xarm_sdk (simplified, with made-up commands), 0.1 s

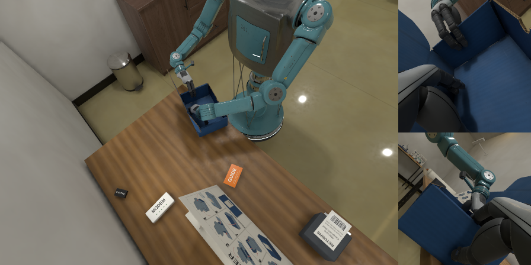R 459 -111 41, 21 56 -80, 28 75 60, 17, tips 12 32 126, 21 63 125, 4 64 124. L 530 20 16, 1 -2 -100, 0 100 -2, 96, tips 16 7 123, 21 -104 125, 4 -106 125. Base. Camera 821 547 960, -21 -43 -88, -74 66 -14
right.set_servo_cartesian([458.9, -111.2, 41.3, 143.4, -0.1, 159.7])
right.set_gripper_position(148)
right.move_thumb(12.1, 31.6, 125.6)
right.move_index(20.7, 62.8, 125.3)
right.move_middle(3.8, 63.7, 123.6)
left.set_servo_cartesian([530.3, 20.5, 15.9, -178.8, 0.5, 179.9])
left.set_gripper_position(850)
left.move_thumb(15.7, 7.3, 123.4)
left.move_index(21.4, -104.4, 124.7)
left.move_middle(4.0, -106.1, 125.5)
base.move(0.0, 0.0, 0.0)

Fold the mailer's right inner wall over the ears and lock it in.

right.set_servo_cartesian([461.3, -110.1, 41.5, 143.0, 0.0, 159.8])
right.set_gripper_position(18)
right.move_thumb(14.7, 52.6, 118.1)
right.move_index(20.3, 49.7, 120.7)
right.move_middle(4.3, 52.7, 118.6)
left.set_servo_cartesian([529.6, 22.9, 9.4, -179.9, 0.1, 179.9])
left.move_thumb(16.3, 7.5, 123.4)
left.move_index(21.4, -106.2, 124.7)
left.move_middle(3.8, -103.1, 126.7)
base.move(-0.1, 0.0, 0.0)
